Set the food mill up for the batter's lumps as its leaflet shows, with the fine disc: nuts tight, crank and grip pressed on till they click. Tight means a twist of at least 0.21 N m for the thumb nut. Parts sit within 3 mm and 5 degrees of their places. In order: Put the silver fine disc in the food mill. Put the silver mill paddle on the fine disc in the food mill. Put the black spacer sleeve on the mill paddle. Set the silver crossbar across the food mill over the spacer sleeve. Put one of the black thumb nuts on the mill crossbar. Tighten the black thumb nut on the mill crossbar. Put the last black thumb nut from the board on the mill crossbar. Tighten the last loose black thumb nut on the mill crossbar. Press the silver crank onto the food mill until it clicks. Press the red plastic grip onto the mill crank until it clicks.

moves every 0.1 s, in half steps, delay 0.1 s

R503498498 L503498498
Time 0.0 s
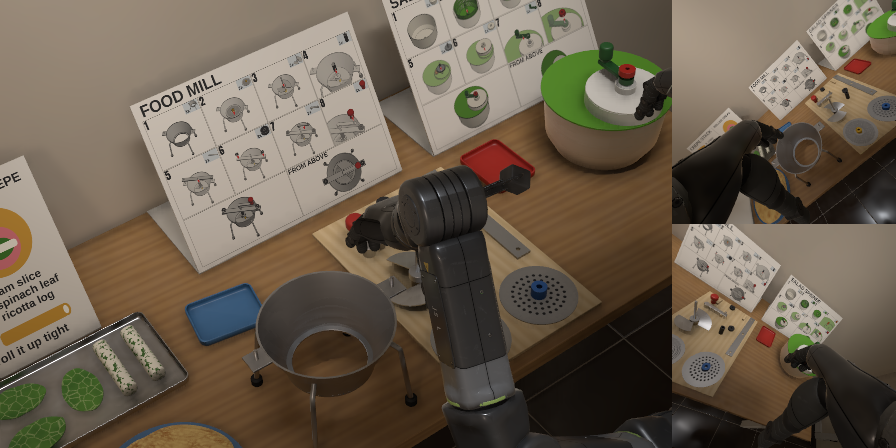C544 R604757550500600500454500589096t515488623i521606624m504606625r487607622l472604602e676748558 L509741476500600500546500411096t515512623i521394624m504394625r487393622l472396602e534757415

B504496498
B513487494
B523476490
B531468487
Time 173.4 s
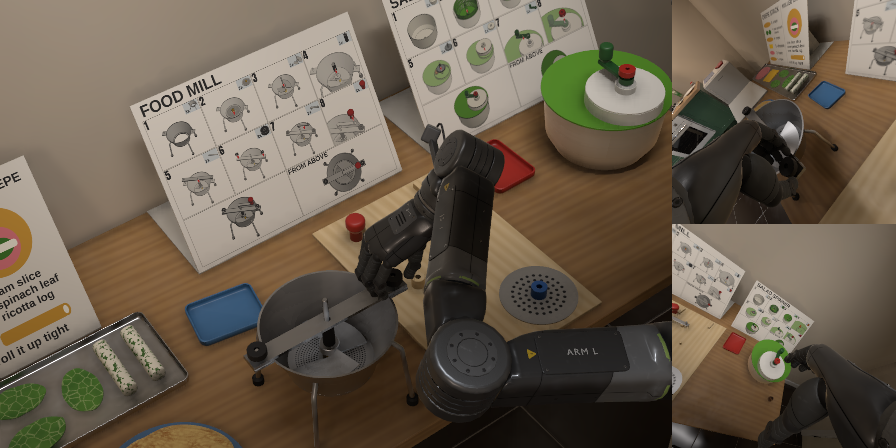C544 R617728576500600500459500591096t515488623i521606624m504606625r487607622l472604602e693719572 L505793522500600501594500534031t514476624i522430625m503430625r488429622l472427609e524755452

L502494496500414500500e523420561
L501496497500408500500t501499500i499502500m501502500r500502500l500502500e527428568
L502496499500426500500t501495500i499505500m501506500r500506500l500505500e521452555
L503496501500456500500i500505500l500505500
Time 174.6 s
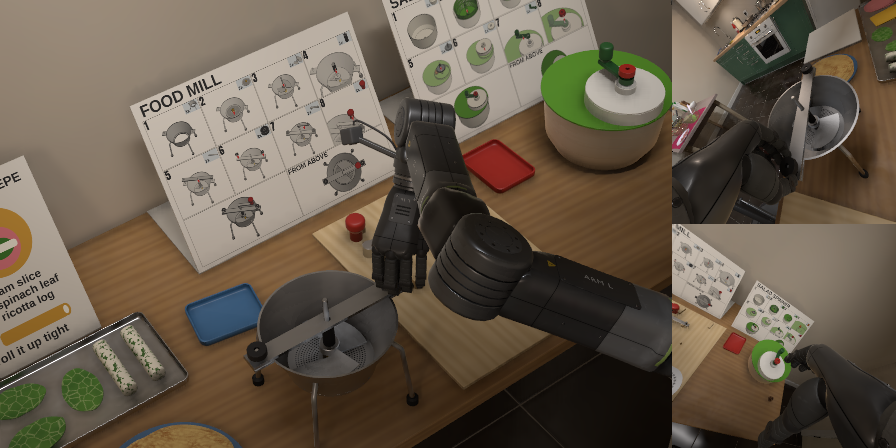C544 R617728576500600500459500591096t515488623i521606624m504606625r487607622l472604602e693719572 L506792521500600500535500594021t515473624i521435625m504437625r488442622l472439609e531735470

L502498499500576500500t501491498i500508498m500504499r500501500l500502500e481538449
L502498499500598500500t501490498m500505499e475560428
L502498499501604502500t501489497i499509497e477576423
L503498501501604502500t501487497e482586420
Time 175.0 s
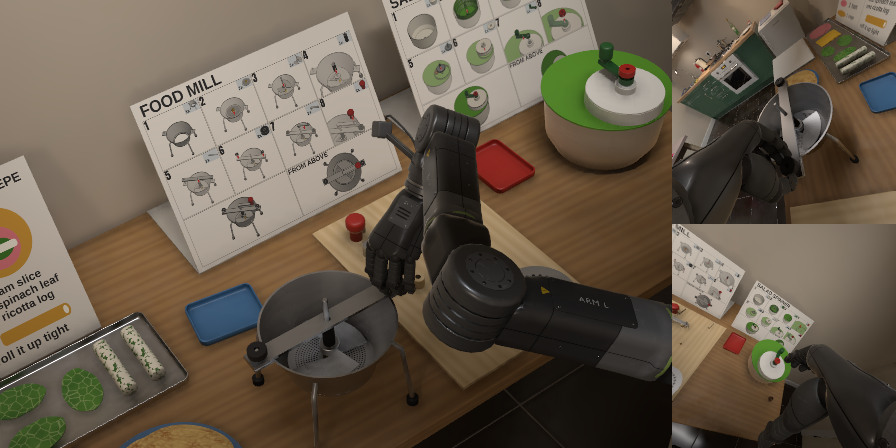C544 R617728576500600500459500591096t515488623i521606624m504606625r487607622l472604602e693719572 L505792521501600500573500568021t515472624i522435626m504438625r488442622l472441609e527742460

L503498501500604500500i499509498
L503498501500604500500
L504498500500604500500
L504498500500604500500
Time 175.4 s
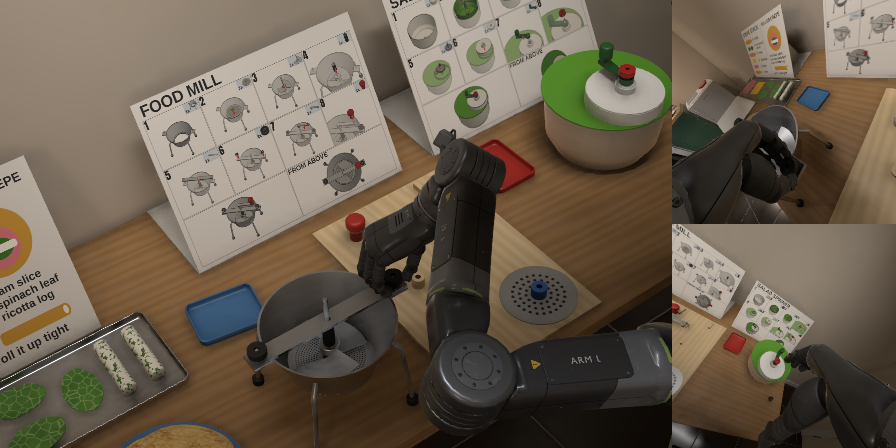C544 R617728576500600500459500591096t515488623i521606624m504606625r487607622l472604602e693719572 L505792521500600500600500498020t515472624i521435626m504438626r488443622l472441609e525759443

L504498500500604500500
L504498500500604500500
L504500500500606500500
L504500500502604499500
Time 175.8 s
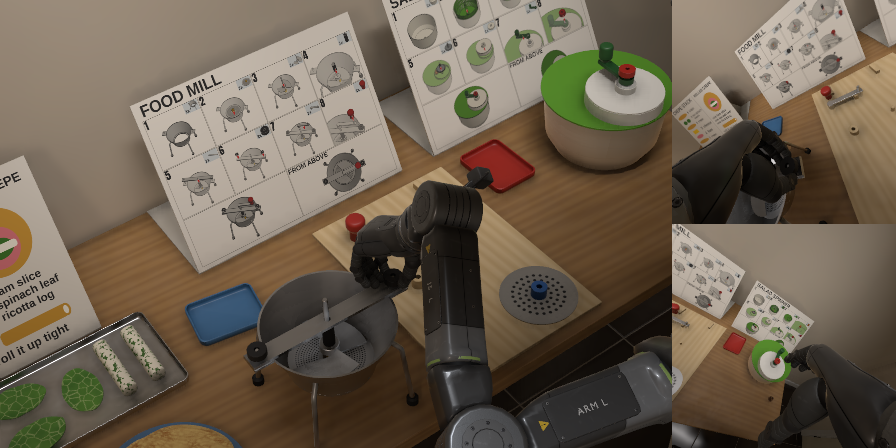C544 R617728576500600500459500591096t515488623i521606624m504606625r487607622l472604602e693719572 L505792521500600499569499428020t515471624i521435626m504438626r488443622l472441609e529773432

L504498500502604499500
L504498500500606500500
L504498500500602500500t500490497i500509497m501504498
L504498500500570500500t500496499i500504499m500502499
